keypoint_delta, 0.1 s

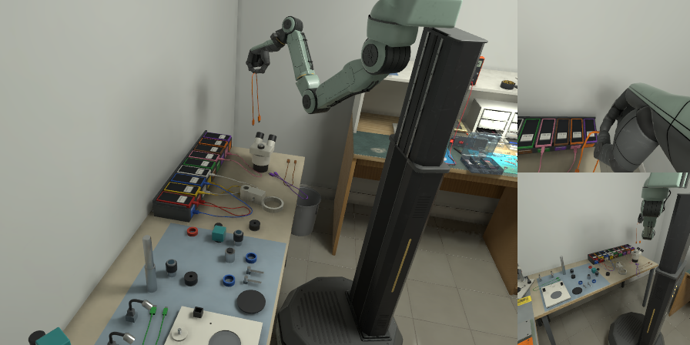R 17 525 1731, -17 97 -20, -76 0 65, 0, tips 23 47 129, 25 62 131, 9 53 79, -13 51 69. Base. Camera 1745, 3 52 86, 100 -6 0

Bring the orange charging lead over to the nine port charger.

R500500501499500499499500499t500505498i501495497m500500500r500500500 B548500500
